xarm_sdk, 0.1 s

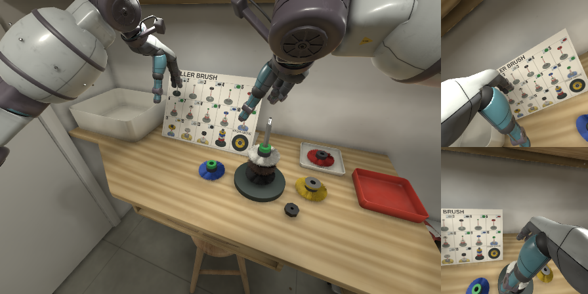R 699 29 1057, 22 37 -90, 87 -50 1, 76, tips 22 -8 153, 21 123 155, 9 55 92. L 791 339 1039, 0 0 -100, -100 0 0, 119, tips 22 14 152, 30 -130 154, 6 -130 154. Camera 260 21 1249, 77 20 -60, 25 -97 0
right.set_servo_cartesian([698.9, 28.6, 1056.9, 179.7, -25.3, 60.2])
right.set_gripper_position(545)
right.move_thumb(21.7, -7.8, 153.2)
right.move_index(21.1, 123.4, 154.7)
right.move_middle(8.8, 54.6, 92.4)
left.set_servo_cartesian([790.6, 339.3, 1038.9, -180.0, 0.0, -90.0])
left.set_gripper_position(850)
left.move_thumb(21.5, 13.6, 151.9)
left.move_index(29.9, -129.6, 153.6)
left.move_middle(5.8, -130.1, 154.5)

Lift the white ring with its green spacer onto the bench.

right.set_servo_cartesian([697.4, 2.4, 1056.9, 179.7, -25.1, 60.2])
right.set_gripper_position(540)
right.move_thumb(21.7, -7.6, 153.2)
right.move_index(21.2, 123.4, 154.8)
right.move_middle(8.8, 54.6, 92.5)
left.set_servo_cartesian([790.5, 339.8, 1038.9, -180.0, 0.0, -90.0])
